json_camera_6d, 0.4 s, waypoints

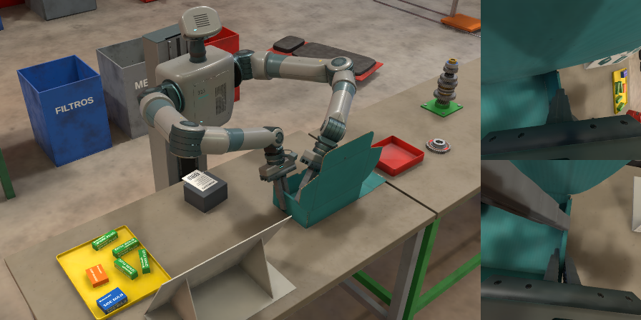R 159 160 1916, 21 92 32, -79 36 -50, 10. L 202 131 1846, -42 90 13, -64 -20 -74, 0. Base. Camera 1266, -1 -82 -57
{"right": {"position": [0.159, 0.160, 1.916], "rotation": [0.575, 0.145, -0.806, -0.790, 0.355, -0.500], "gripper": 0.010}, "left": {"position": [0.202, 0.131, 1.846], "rotation": [0.637, 0.393, -0.664, -0.645, -0.201, -0.737], "gripper": 0.000}, "base": [0.000, 0.000, 0.000]}

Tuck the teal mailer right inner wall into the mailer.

{"right": {"position": [0.159, 0.158, 1.914], "rotation": [0.573, 0.148, -0.806, -0.791, 0.358, -0.497], "gripper": 0.008}, "left": {"position": [0.204, 0.151, 1.862], "rotation": [0.635, 0.394, -0.664, -0.655, -0.181, -0.734], "gripper": 0.000}, "base": [0.000, 0.000, 0.000]}
